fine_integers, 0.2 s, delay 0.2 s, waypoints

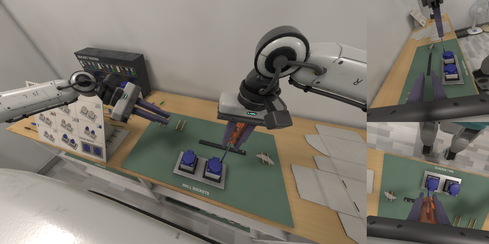R 388 -51 220, 0 0 -100, -8 100 0, 25. L 431 187 215, 26 -79 -55, -96 -18 -19, 20. Base. Camera 146 25 546, 64 21 -74, 31 -95 0
38754,-5093,22020,1286,-31369,16,2476,43090,18746,21547,17847,-16324,11337,1987,0,0,0

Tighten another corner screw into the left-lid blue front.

38703,-5013,21702,12731,-28700,11,0,43079,18682,21545,17846,-16323,11336,1987,0,0,-5
